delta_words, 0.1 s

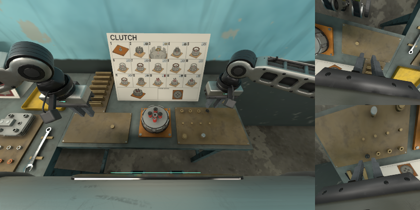R 236 419 270, 0 100 0, -100 0 1, 24. L -250 356 196, 0 100 0, -100 0 1, 22. Base. Head 0 57. Camera 490, 0 84 54, 100 0 0

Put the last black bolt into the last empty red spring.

R down 6 L right 0 B500500500 E500499
